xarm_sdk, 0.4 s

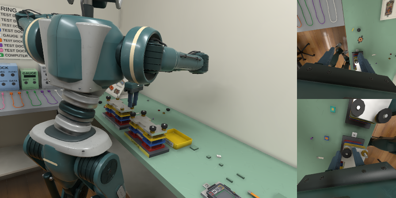R 328 -50 943, 0 0 -100, -99 11 0, 36. L 400 308 1128, 1 1 -100, 64 -77 0, 72. Base. Camera -527 -470 1269, 89 35 -29, 39 -91 11
right.set_servo_cartesian([327.7, -50.3, 942.8, 179.8, 0.0, -96.1])
right.set_gripper_position(275)
left.set_servo_cartesian([399.8, 308.5, 1127.6, 179.9, -0.5, 39.5])
left.set_gripper_position(560)
base.move(0.0, 0.0, 0.0)

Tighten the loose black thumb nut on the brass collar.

right.set_servo_cartesian([327.8, -50.3, 942.8, 179.8, 0.0, -98.9])
right.set_gripper_position(0)
base.move(0.0, -0.1, 0.0)
